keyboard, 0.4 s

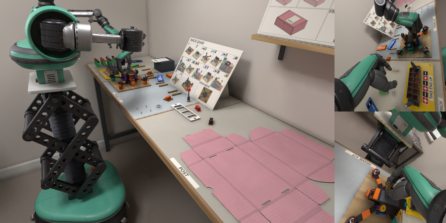R -252 401 1264, 0 100 0, -92 0 -40, 8, tips 15 34 125, 24 57 126, 6 57 125, -10 40 65, -21 39 59. L -361 309 1522, 1 100 0, -92 1 39, 21, tips 15 -22 125, 16 -72 125, 6 -44 75, -10 -40 66, -21 -39 60. Base. Camera 494, 0 47 88, 100 1 0

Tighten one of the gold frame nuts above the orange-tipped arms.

R> d1 e38 x8 thumb 1 1 -2 index 0 -1 0 ring 0 0 -2 little 0 -1 -2 L> x1
